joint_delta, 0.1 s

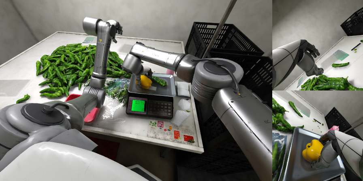R joints 95 -9 -82 48 -128 80 -94, 615 268 127, 6 -8 -99, 99 -10 7, 64, tips 11 6 134, 25 87 135, 7 87 135, -11 86 131. L joints 35 28 21 105 18 -79 -2, 720 521 319, 50 13 -86, -86 -8 -51, 51, tips 13 -17 134, 25 -84 136, 7 -84 135, -11 -84 131. Torso joints 633. Camera 124 43 636, 58 33 -75, 50 -87 0

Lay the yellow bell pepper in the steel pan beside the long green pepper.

R499501500502500500501501t500499500i500501500m500501500r500501500 L500500500500500500500499t500500500m500501500r500500500
